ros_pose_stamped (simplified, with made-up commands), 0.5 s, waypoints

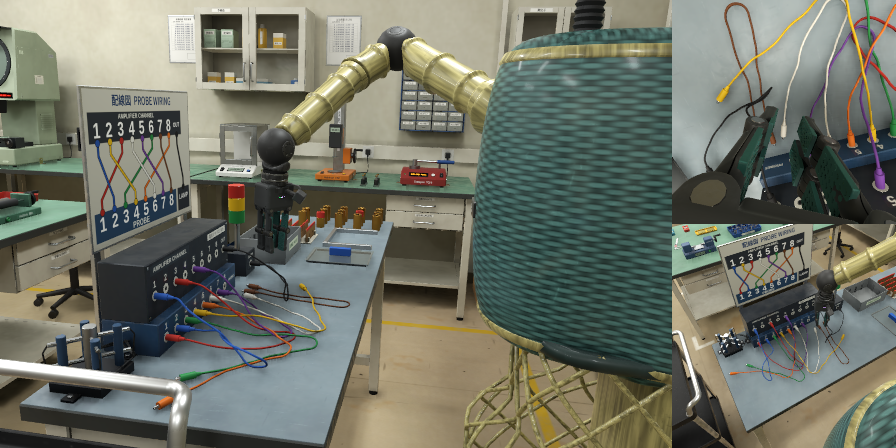R 652 -230 159, 5 -2 -100, 52 85 1, 27. Base. Camera 256 945 492, 19 -95 -22, -98 -21 3
pose: {position: {x: 0.6515, y: -0.2298, z: 0.1585}, orientation: {x: 0.272, y: 0.962, z: -0.002, w: 0.024}}
gripper: {position: 0.0266}
base: {forward: 0.0000, left: 0.0000, turn_left: 0.000}

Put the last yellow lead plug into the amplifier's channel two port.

pose: {position: {x: 0.6007, y: -0.3277, z: 0.1485}, orientation: {x: 0.441, y: 0.897, z: -0.011, w: 0.025}}
base: {forward: 0.0000, left: 0.0001, turn_left: 0.000}
